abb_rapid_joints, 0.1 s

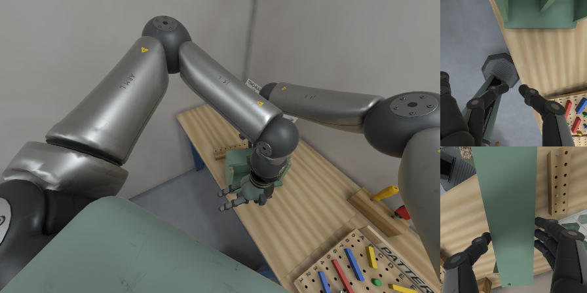R joints 99 -11 -122 60 -64 24 129, 590 70 204, 1 1 -100, 82 57 1, 73, tips 0 -48 145, 23 43 147, 0 43 147, -23 43 147. L joints 105 13 -107 126 -71 5 -38, 354 28 249, 0 1 -100, 50 -86 -1, 16, tips 0 18 145, 23 -103 129, 0 -16 147, -23 -102 129. Torso joints 854. Base. Camera 126 34 776, 57 27 -77, 43 -90 0
T_ROB_R: MoveAbsJ [99.3,-10.5,-121.8,59.9,-63.7,23.8,129.2], vmax, fine, tool0;
T_ROB_R: g_MoveTo 73.2;
T_ROB_R: Set_thumb [0.0,-47.7,144.6];
T_ROB_R: Set_index [23.0,43.2,146.6];
T_ROB_R: Set_middle [0.0,43.2,146.5];
T_ROB_R: Set_ring [-23.0,43.2,146.6];
T_ROB_L: MoveAbsJ [105.5,13.3,-107.1,126.4,-70.8,4.5,-38.2], vmax, fine, tool0;
T_ROB_L: g_MoveTo 16.2;
T_ROB_L: Set_thumb [0.0,18.1,145.3];
T_ROB_L: Set_index [23.0,-102.6,128.8];
T_ROB_L: Set_middle [0.0,-15.7,146.6];
T_ROB_L: Set_ring [-23.0,-102.5,129.4];
Set_torso [854.1];
Set_base [0.0,0.0,0.0];

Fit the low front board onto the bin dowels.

T_ROB_R: MoveAbsJ [99.9,-11.6,-122.0,58.6,-65.1,25.4,128.5], vmax, fine, tool0;
T_ROB_R: g_MoveTo 78.6;
T_ROB_R: Set_thumb [0.0,-51.7,144.6];
T_ROB_R: Set_index [23.0,48.7,146.6];
T_ROB_R: Set_middle [0.0,48.2,146.5];
T_ROB_R: Set_ring [-23.0,48.3,146.6];
T_ROB_L: MoveAbsJ [105.5,13.3,-107.1,126.5,-70.8,4.5,-38.2], vmax, fine, tool0;
T_ROB_L: g_MoveTo 16.0;
T_ROB_L: Set_thumb [0.0,18.3,145.5];
T_ROB_L: Set_index [23.0,-102.3,129.6];
T_ROB_L: Set_middle [0.0,-15.3,146.6];
T_ROB_L: Set_ring [-23.0,-101.9,129.5];
